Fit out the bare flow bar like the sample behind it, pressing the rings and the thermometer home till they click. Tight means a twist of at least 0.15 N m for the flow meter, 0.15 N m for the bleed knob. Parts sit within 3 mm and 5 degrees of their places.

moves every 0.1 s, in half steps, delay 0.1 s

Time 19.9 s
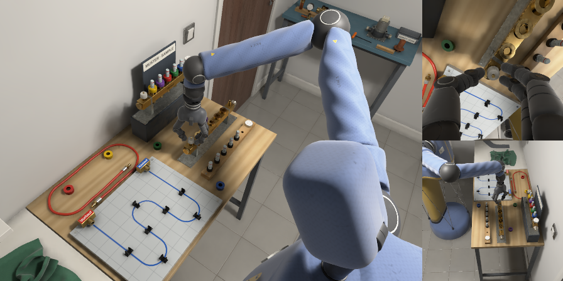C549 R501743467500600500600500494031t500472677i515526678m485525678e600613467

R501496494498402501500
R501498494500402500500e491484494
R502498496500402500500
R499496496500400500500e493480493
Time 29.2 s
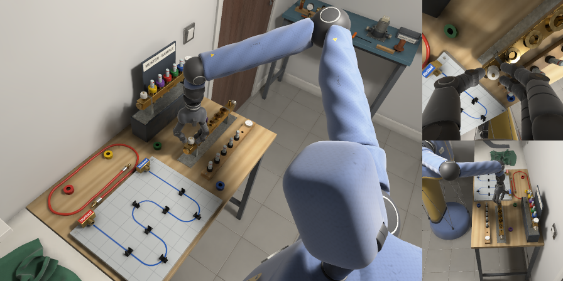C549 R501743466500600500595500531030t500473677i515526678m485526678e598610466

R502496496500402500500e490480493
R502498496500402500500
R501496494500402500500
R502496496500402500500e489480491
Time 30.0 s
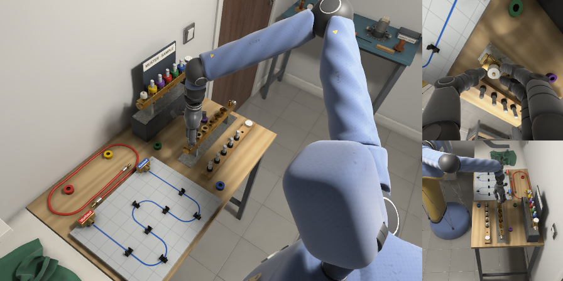C549 R501743465500600500498500600030t500473677i515526678m485526678e595601462

Rt500501500i500499500
Rt500505500i500495500m500495500
R499496496500502500500e507518507
R499496496500504500500t500505500i500495500m500495500e509522509
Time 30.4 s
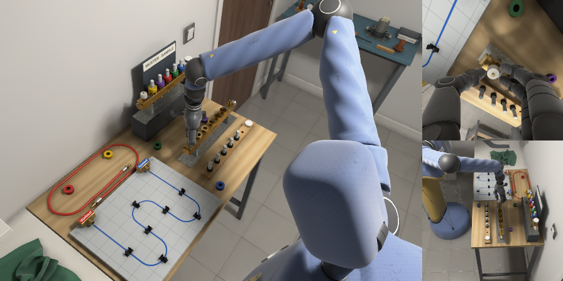C549 R501743466500600500498500600027t500475677i515524678m485525678e595601462

R500498497500504500500t500505500i500495500m500495500
R500496497500506500500t500500499i500499500m500495500
R500496497500512500500m500495500
R498498497502528499500t500507498i500495498m500497499
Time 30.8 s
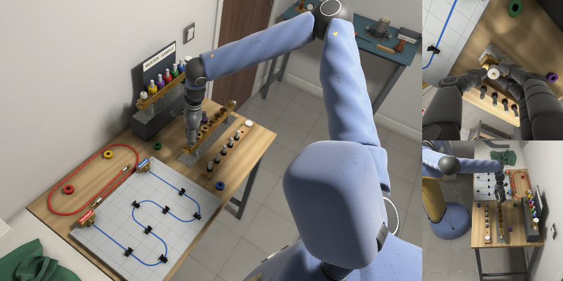C549 R501743465500600500502500600019t500478677i515520679m485519678e596603463

R498498497502548499500t500515496i500490497m500493497
R498498497500568500500t500516495i500489496m500491496
R496498498501586502500t500515494i500489496m500490496e507524510
R497498500501594502500t500517493i500486495m500488495
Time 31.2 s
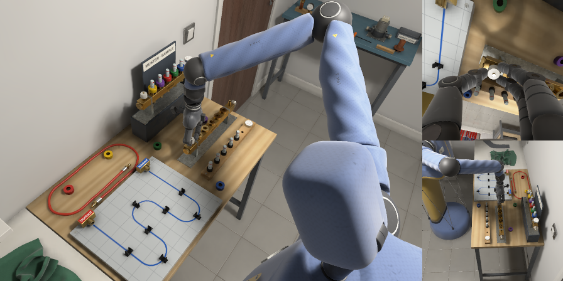C549 R501743465500600500535500594016t500480676i515519678m485518678e597606464

R497498500502594499500t500519492i500485494m500486494
R496498501502596499500e501524509
R496496501500596500500
R496496501501594502500
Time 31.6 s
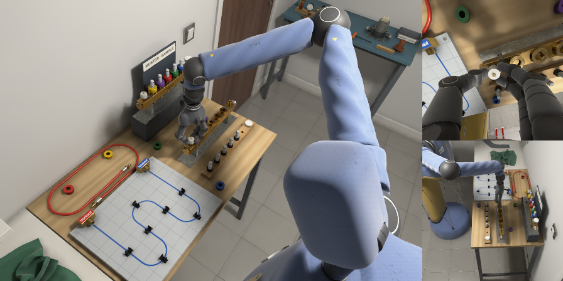C549 R500743466500600500588500548015t500480676i515519678m485518678e598611466

R497496502502594499500e506524508
R497496502502596499500
R497498502500596500500e507522507
R500496503501596502500
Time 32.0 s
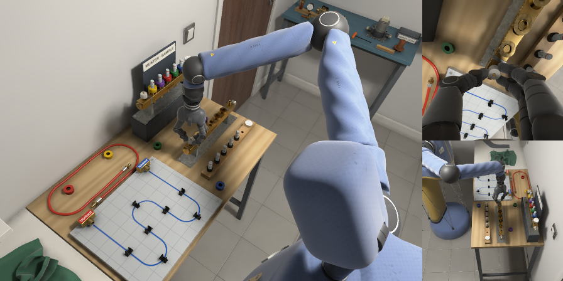C549 R500743466500600500597500478015t500481676i515519678m485519678e600616467

R500496503503594500500
R500498503502594499500e505520506
R501498502500596500500
R501496502501596502500e511520505
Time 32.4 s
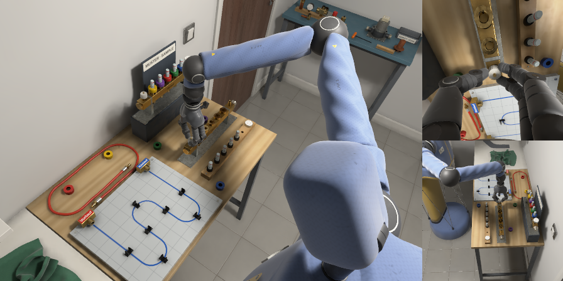C549 R500743467500600500559500419015t500481676i515520678m485519678e601620469

R501496502503594500500
R502498499502594499500
R502498499500596500500t500516493i500483494e508518504
R502496499501596502500
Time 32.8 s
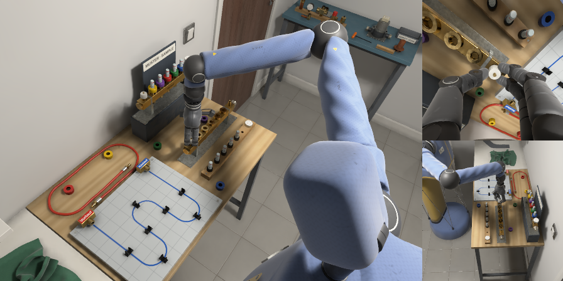C549 R501743467500600500491500400015t500481676i515520678m485519678e603624470

R502496499503594500500
R502498499502596499500e504520505
R500498497500596500500
R500498497500596500500e507514503
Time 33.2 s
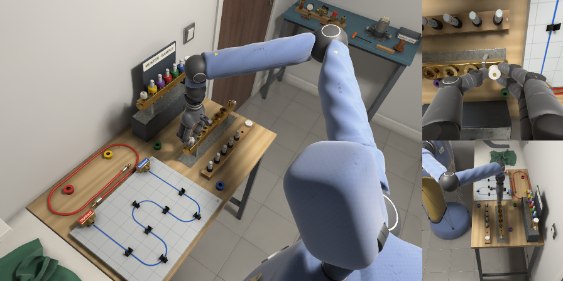C549 R502743467500600500427500431015t500481676i515520678m485519678e605627470

R500498497502594499500
R500498497502594499500
R499498496502596499500e505516504
R499498496502596499500
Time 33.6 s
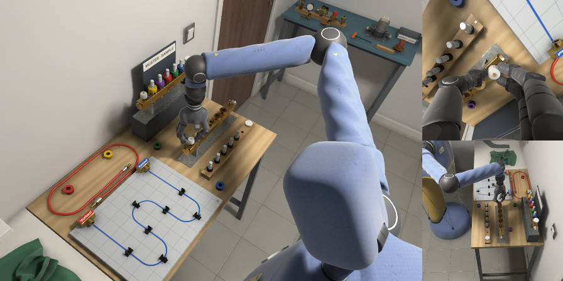C549 R502743466500600500401500487015t500481676i515519678m485518677e606630471

R499498496502594499500
R499498496501596502500e504514502
R499498496501596502500
R499498496502592499500
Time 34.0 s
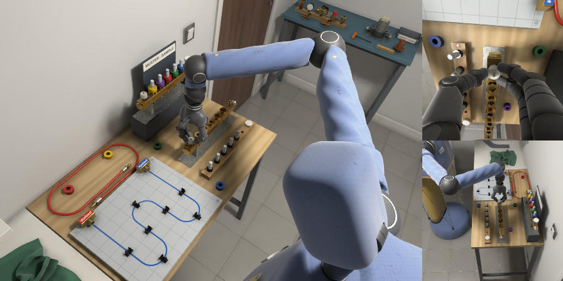C549 R502743466500600500422500563015t500480676i515519678m485518677e606633471

R498498497502564499500
R498498497500526500500
hold
hold
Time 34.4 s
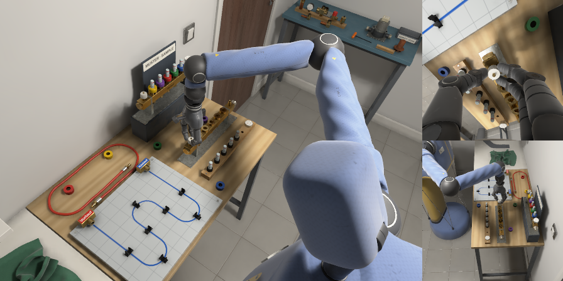C549 R502743466500600500459500591015t500480676i515519678m485518677e606635472

R500498497500498500500t500511496i500491497m500492497e499490498
R499498498500494500500t500502500i500498500m500499500e495480496
R498498497502486499500t500499500i500501500m500501500e492472496
R500498497500474500500t500498500i500503500m500503500e490462493
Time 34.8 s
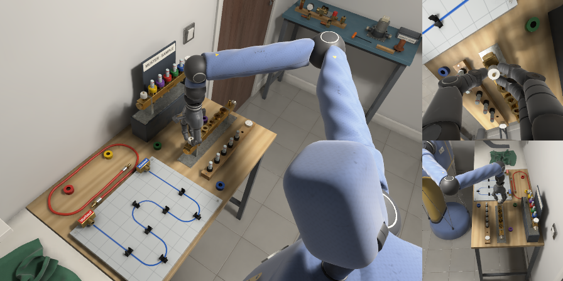C549 R502743466500600500458500591016t500479676i515519678m485518677e606633471

R500498497500450500500t500497500i500504500m500504500e494458492
R502496499500426500500t500495500i500505500m500505500e495470494
R502496499500414500500i500504500m500505500
R502496499500408500500e498486497
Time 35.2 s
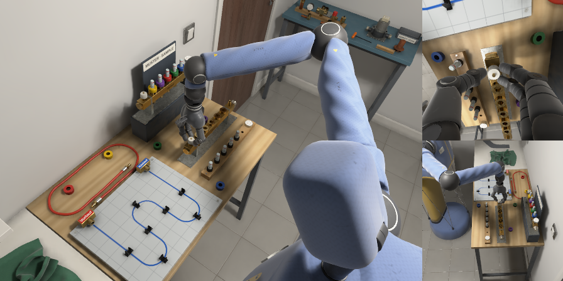C549 R502743466500600500428500570024t500476677i515523678m485522678e604624470

R502496499500404500500
R499496498500402500500e498486497
R499498498500402500500
R500496500500406500500
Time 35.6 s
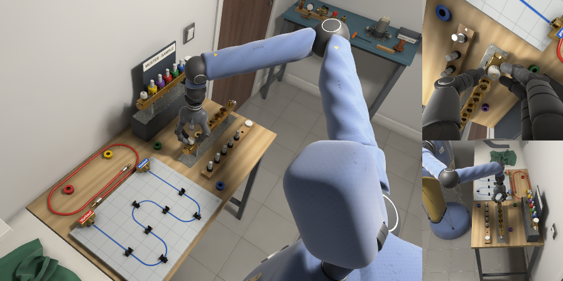C549 R502743466500600500400500505030t500473677i515525678m485525678e603621469

R500496500500410500500
R499496498500408500500
R499498498500406500500
R499498498500404500500e495486496
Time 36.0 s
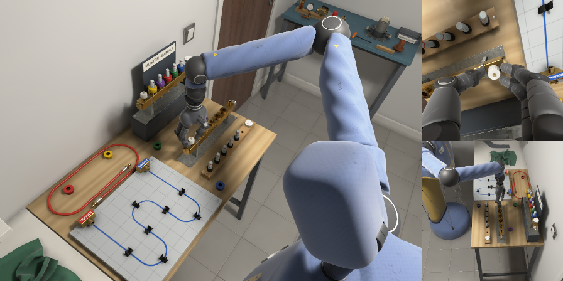C549 R502743467500600500420500439030t500473677i515525678m485526678e603619468

R499496498500402500500
R498496497500418500500
R498496497500456500500
hold
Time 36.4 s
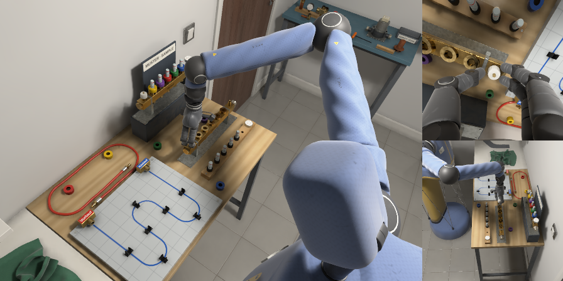C549 R501743467500600500477500403030t500473677i515525678m485526678e601616467

hold
R500498497t500503500i500497500m500499501
R500498497500504500500t500505500i500495500m500496501
Rt500505500i500495500m500496500
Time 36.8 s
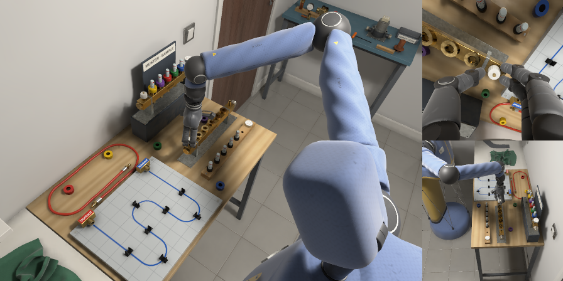C549 R501743467500600500483500401030t500473677i515525678m485526678e601615467

R500498497500506500500t500505500i500495500m500494500
R500496497502510499500t500505500i500495500m500494500
R500496497502516499500t500501500i500499500m500499500
R499498496500534500500t500513495i500490496m500490496e501506502
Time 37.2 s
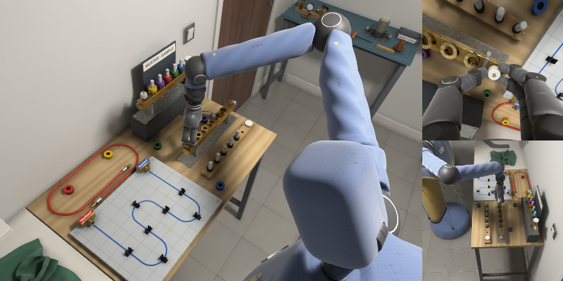C549 R501743467500600500478500402019t500479677i515520679m485521679e601616468

R501498494500556500500t500525487i500480491m500480491
R501496494500574500500t500534480i500473487m500473487
R501496494500586500500t500533481i500475488m500474488e506518505
R500494493500590500500t500533482i500474489
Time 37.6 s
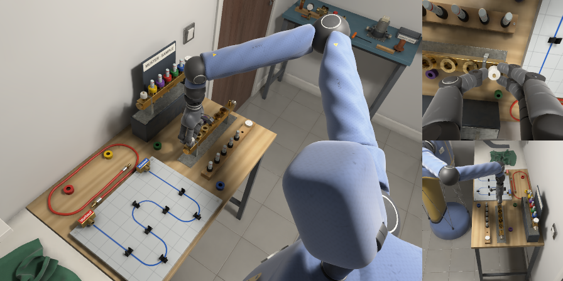C549 R502744467500600500442500418015t500481676i515518677m485519677e602618468

R498494494502586499500m500474489
R498494494502566499500
R498494494501544502500e501508502
R498494494501534502500
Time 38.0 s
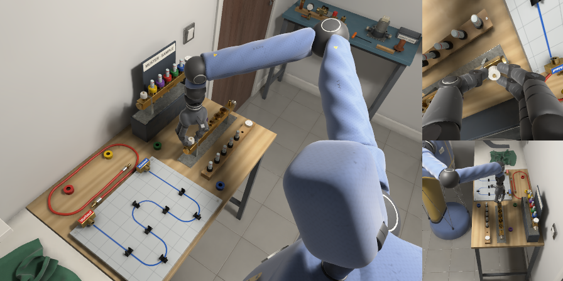C549 R502744466500600500408500461014t500481676i515518677m485519677e603621469

R496494495500532500500
R496494495500532500500
R496494495502530499500
R496494495502530499500
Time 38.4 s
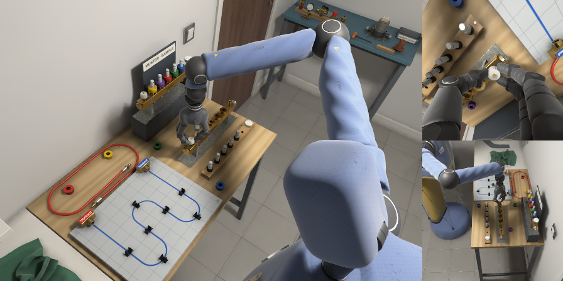C549 R502744466500600500400500491014t500481676i515518677m485519677e604623469

R496494495500532500500
R496494495500532500500e498504501
R496494495500532500500
R496494495500532500500
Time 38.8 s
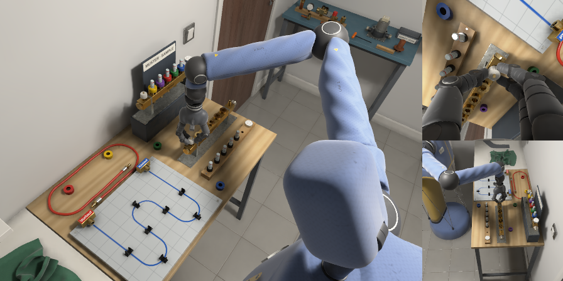C549 R502744466500600500401500515014t500481676i515518677m485519677e604624470

R496494495500530500500
R496494495502522499500
R496494495502516499500
R495494496500512500500
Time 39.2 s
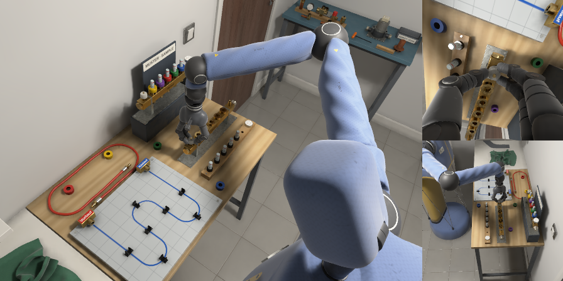C549 R502744466500600500406500534014t500481676i515517677m485519677e604625470

R495494496500510500500
R500496497500498500500
hold
hold
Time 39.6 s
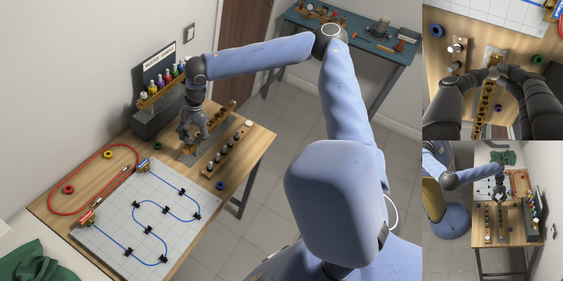C549 R502744466500600500408500539014t500482676i515517677m485519677e604625470

hold
hold
R499496496502504499500
R499496496502508499500
hold
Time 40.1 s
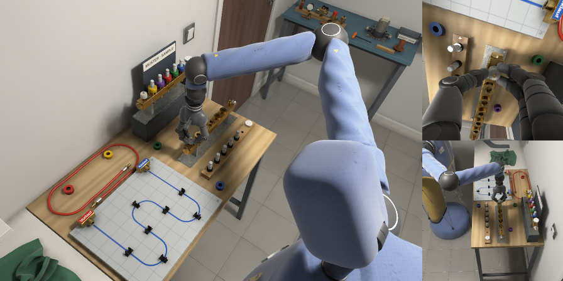C549 R502744466500600500408500539014t500482676i515517677m485519677e604625470

R500496497500504500500
hold
hold
hold
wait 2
